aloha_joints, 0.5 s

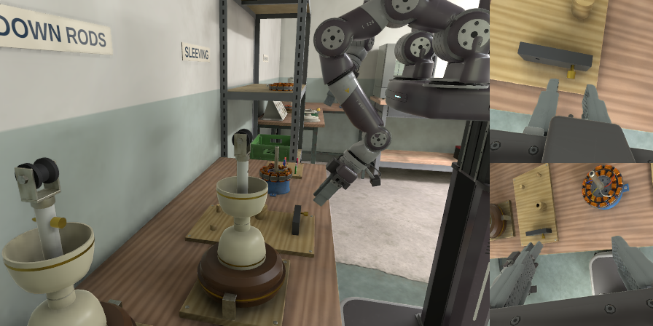R joints -3 -7 35 141 -50 -26 -123, 326 -99 340, 42 36 -84, 5 -93 -37, 94. L joints -3 63 42 111 2 -71 2, 344 183 84, 58 0 -82, 1 -100 0, 32. Torso joints 855. Base. Camera 380 1027 431, 20 -93 -29, -98 -22 1
[-0.044, 1.094, 0.739, 1.939, 0.032, -1.248, 0.031, 0.34, -0.059, -0.115, 0.617, 2.456, -0.877, -0.449, -2.140, 1.00, 0.855, 0.000, 0.000, 0.000]

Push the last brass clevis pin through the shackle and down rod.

[-0.049, 1.253, 0.712, 1.747, 0.041, -1.220, 0.027, 0.34, -0.059, -0.116, 0.618, 2.456, -0.877, -0.449, -2.141, 1.00, 0.855, 0.000, 0.000, 0.000]
